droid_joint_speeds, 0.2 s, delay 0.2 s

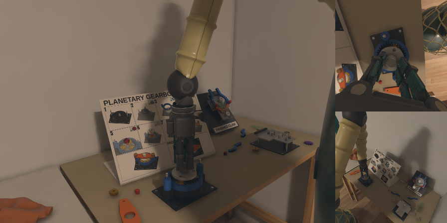R joints 145 7 12 133 -44 -19 7, 536 -169 104, 1 -1 -100, -66 75 -1, 36. Torso joints 569. Base. Camera 198 386 431, 56 -79 -26, -82 -57 -3

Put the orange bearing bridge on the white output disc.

[0.06, -0.12, 0.14, -0.10, 0.44, -0.10, 0.43, 0.44, 0.000, 0.000, 0.000, 0.00]
